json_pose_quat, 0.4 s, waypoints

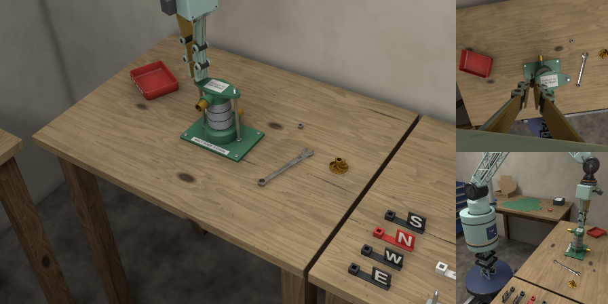R 860 62 188, 0 0 -100, -28 -96 0, 12. Camera -50 -753 997, 58 48 -66, 58 -81 -8
{"arm": {"position": [0.860, 0.062, 0.188], "rotation": [0.002, 0.990, -0.142, 0.000], "gripper": 0.012}}

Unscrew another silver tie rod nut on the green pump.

{"arm": {"position": [0.860, 0.062, 0.189], "rotation": [0.002, 0.997, -0.077, 0.000], "gripper": 0.022}}
